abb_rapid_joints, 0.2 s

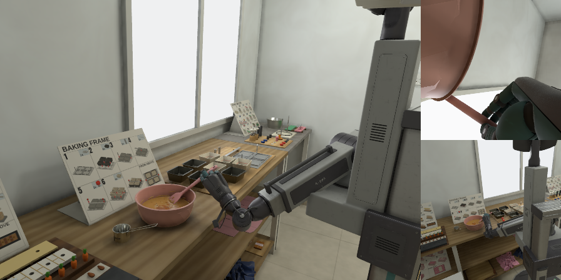R joints -64 64 31 -127 -87 76, 463 382 142, 85 -52 6, 28 56 78, 4, tips 15 40 121, 24 58 122, 6 59 122, -8 29 66, -16 31 56. Torso joints 596. Base. Camera -259 1168 570, 65 -72 -25, -74 -68 4
MoveAbsJ [-63.6,64.2,31.3,-126.9,-86.7,75.9], vmax, fine, tool0;
g_MoveTo 3.9;
Set_thumb [15.1,39.7,121.2];
Set_index [23.5,58.2,121.9];
Set_middle [6.2,59.1,122.0];
Set_ring [-8.3,28.8,65.6];
Set_little [-16.4,31.4,56.3];
Set_torso [596.1];
Set_base [0.0,0.0,0.0];

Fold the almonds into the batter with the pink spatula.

MoveAbsJ [-63.9,65.6,29.0,-125.9,-84.6,72.6], vmax, fine, tool0;
g_MoveTo 0.0;
Set_thumb [18.0,59.7,111.5];
Set_index [21.5,47.3,118.1];
Set_middle [5.4,48.1,116.6];
Set_ring [-8.4,28.8,64.4];
Set_little [-15.8,31.1,57.6];
